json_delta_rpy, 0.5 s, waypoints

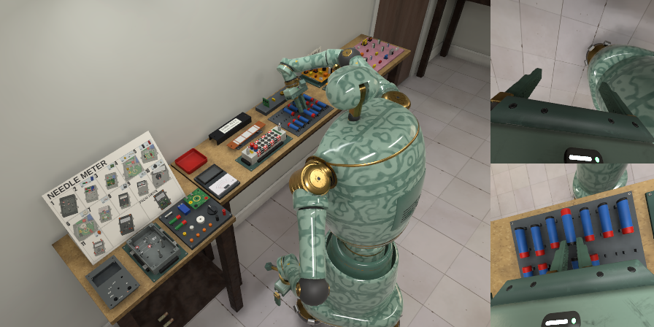R 547 -276 839, -49 1 -87, 0 100 1, 17. L 109 340 497, 0 0 -100, 1 -100 0, 110. Base. Camera -347 895 1983, 53 -46 -71, -71 -70 -7

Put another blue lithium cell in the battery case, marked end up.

{"right": {"position": {"x": 12.3, "y": 84.4, "z": 85.0}, "rotation": {"roll": 16.6, "pitch": -18.8, "yaw": 17.4}, "grip": 0.10}, "left": {"position": {"x": -0.3, "y": 0.1, "z": 0.1}}}
